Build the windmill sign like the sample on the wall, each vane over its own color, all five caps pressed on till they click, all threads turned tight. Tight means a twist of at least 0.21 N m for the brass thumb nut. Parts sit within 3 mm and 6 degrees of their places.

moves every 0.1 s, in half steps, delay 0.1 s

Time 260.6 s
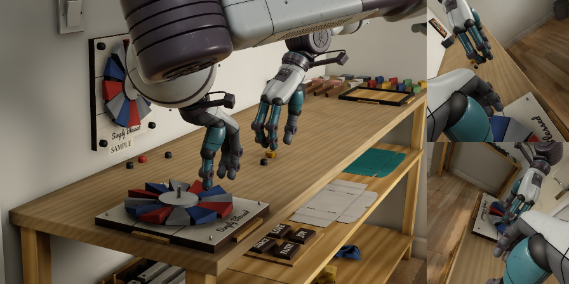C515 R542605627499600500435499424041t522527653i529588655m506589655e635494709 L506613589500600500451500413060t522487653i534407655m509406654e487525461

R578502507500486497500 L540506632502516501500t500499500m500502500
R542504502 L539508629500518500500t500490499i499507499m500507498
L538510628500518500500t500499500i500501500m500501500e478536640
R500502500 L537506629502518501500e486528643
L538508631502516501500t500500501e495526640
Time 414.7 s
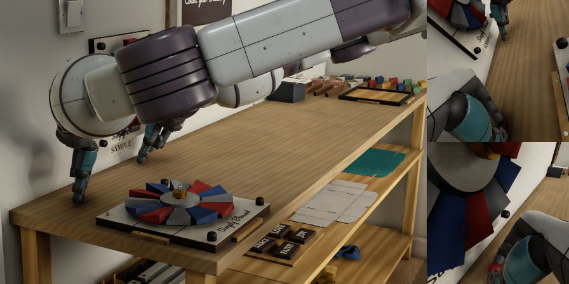C515 R457630676454588513522497597005t523540654i524575655m509554586e582551670 L430630603485599500505500400002t521459654i524427655m509445585e484543479

Rt498505499i501495499
L500502500
hold
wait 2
Lt500498499i500502499
Lt501500500i500501500
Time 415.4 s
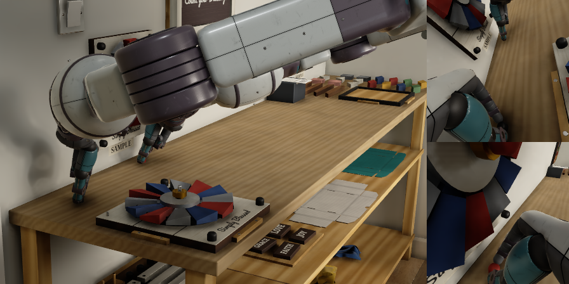C515 R457630676454588513522497597004t522540654i524575655m509554586e582551670 L430630602485599500505500400002t521459654i524427655m509445585e484543479

Lt500501500i500499500
hold
Lt500501500i500499500
Lt500502500i500498500
Lt500505500i499495500
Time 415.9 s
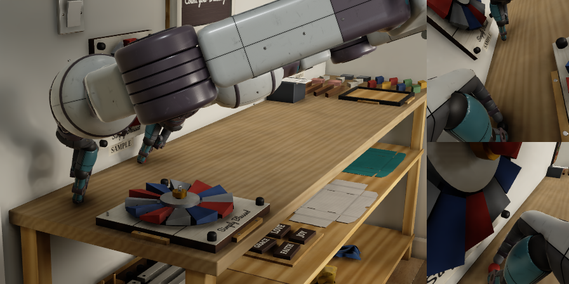C515 R457630676454588513522497597004t522540654i524575655m509554586e582551670 L430630602485599500505500400005t521460654i524425655m509445585e484543479

Lt500507500i499493500m500500503
Lt500505500i499494500
hold
Lm500500503
hold
Lm499500503
Rt500505499
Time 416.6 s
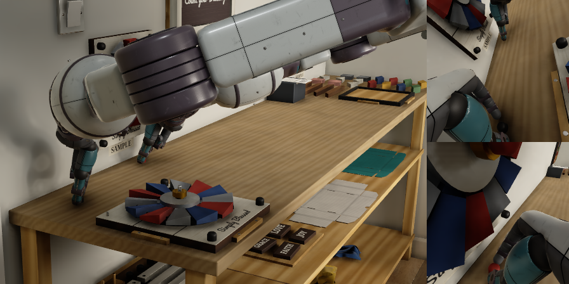C515 R457630676454588513522497597004t522540654i524575655m509554586e582551670 L430630602485599500505500400015t521467654i523418655m509445590e484543479

L500492500m500500502
L500476500
L493462499500500503500
L485460496504502508500
L485470496504502511500
